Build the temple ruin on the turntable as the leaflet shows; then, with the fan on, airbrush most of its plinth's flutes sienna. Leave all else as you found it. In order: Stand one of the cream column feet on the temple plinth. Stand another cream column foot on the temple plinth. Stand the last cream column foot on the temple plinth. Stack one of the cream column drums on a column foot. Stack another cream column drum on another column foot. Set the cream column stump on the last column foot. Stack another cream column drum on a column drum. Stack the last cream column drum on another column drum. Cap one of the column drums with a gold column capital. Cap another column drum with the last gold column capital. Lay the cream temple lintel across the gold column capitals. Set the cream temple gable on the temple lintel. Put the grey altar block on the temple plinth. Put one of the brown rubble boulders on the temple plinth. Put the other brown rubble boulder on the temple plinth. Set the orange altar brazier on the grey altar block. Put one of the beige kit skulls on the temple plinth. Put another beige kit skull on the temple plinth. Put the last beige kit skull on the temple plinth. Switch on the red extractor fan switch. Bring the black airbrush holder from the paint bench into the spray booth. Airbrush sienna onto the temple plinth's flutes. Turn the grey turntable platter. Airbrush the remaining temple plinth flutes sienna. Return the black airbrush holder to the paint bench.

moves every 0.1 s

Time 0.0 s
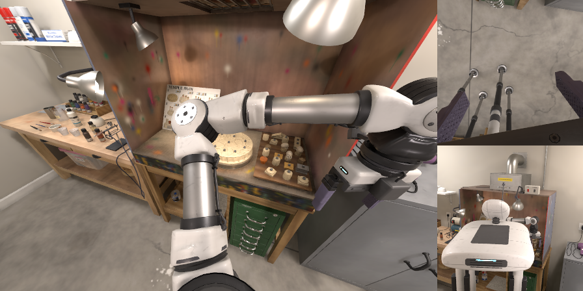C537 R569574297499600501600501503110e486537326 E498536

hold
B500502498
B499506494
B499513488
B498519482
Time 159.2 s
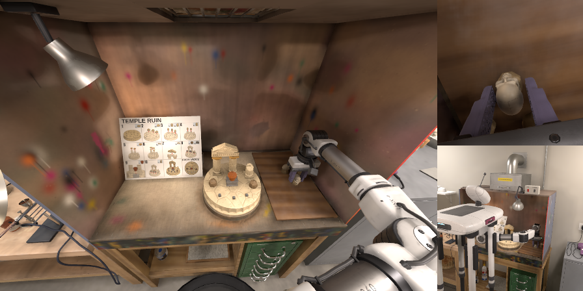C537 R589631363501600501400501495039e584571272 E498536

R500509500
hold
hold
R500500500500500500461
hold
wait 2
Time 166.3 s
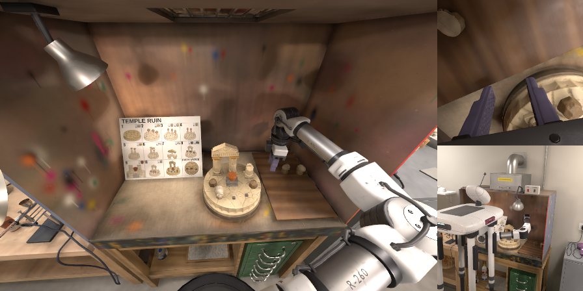C537 R560611367499600499490499401040e581565280 E498536

R545516524501472500500
R544514524501472499500
R541512523501474499500
R532508518501480499500
R522505512500486499500
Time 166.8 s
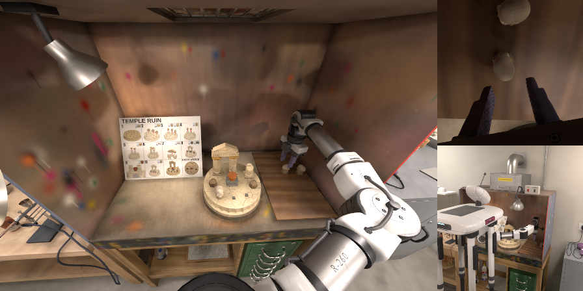C537 R581616378499600500534500406040e577569288 E498536

R511502506500493499500
hold
hold
hold
R502509503501497500500
R503520504502494500500
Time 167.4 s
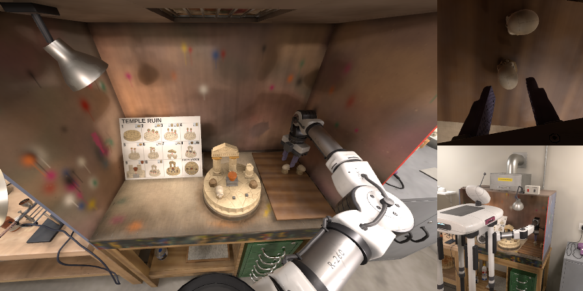C537 R583618379500600500539500408040e577570290 E498536

R502528503
R500530501501498499500
R499525500
R500516500500500500500
R500508500
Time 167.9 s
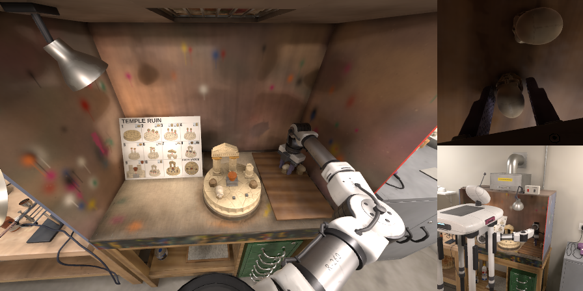C537 R583631380501600502543501410040e577577289 E498536

hold
hold
R501499500500500500460
R501500500
hold
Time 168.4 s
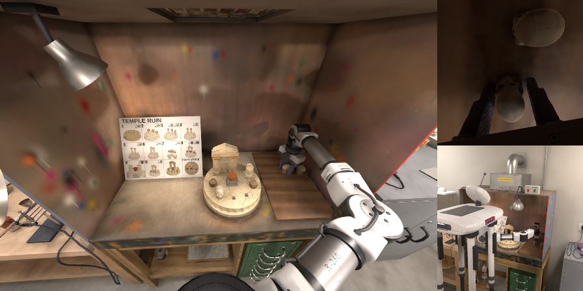C537 R583632380500600502543501410040e577577289 E498536

hold
hold
hold
hold
hold
R498491499500502500500
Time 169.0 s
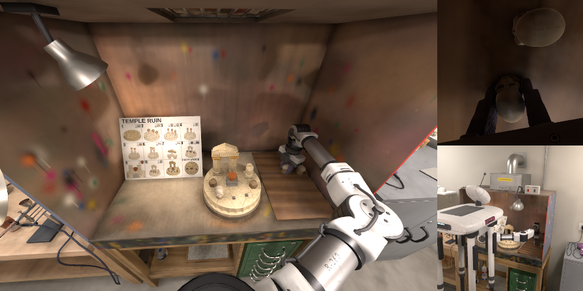C537 R583632380500600501543501409030e577577289 E498536

R495481497500506500500
R488474491500515500500
R479472484500524500500
R470474478500529500500
R464479475499530500500
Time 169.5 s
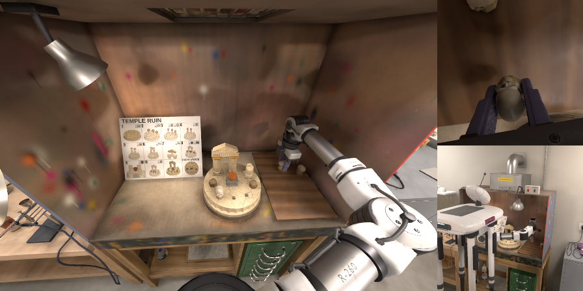C537 R574620374501600502511502401030e580570283 E498536

R462483473499530500500
R461486472499531501500
R461488472500531501500e505495485
R461489472500531501500
R460491472499531501500
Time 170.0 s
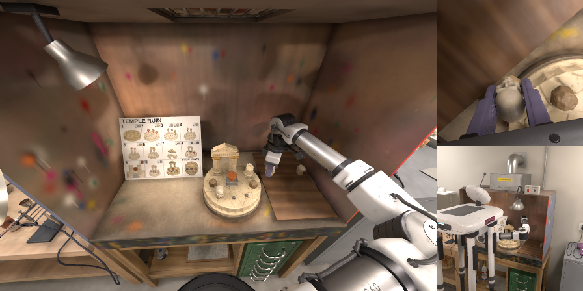C537 R551612357501600501450501414030e583566274 E498536

R459491472499530501500
R459492472499530501500
R460493472500531500500
R459494472500531500500
R459494472500530501500
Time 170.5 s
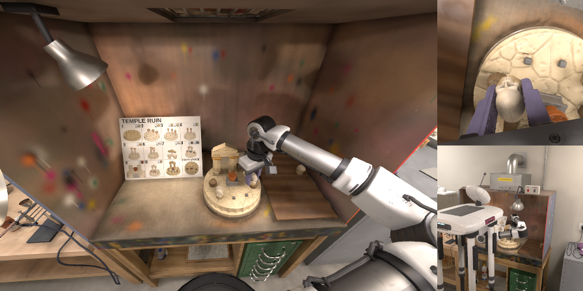C537 R529608342502600500411501455030e583558270 E498536

R461495473500529501500
R464497474499528501500
R471498480499521501500
R481499487500514501500
R490499494500507501500
